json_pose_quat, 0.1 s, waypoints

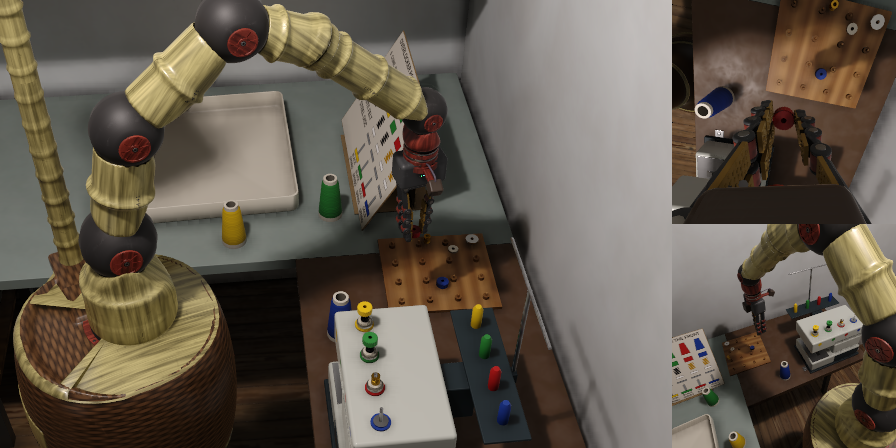R 592 -46 237, 0 1 -100, 99 -15 0, 24. Base. Camera -168 -1185 1521, 33 65 -69, 89 -46 0
{"arm": {"position": [0.592, -0.046, 0.237], "rotation": [0.002, -0.759, -0.651, -0.003], "gripper": 0.024}, "base": [0.000, 0.000, 0.000]}

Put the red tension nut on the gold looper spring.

{"arm": {"position": [0.556, -0.089, 0.256], "rotation": [0.003, -0.752, -0.659, 0.001], "gripper": 0.022}}
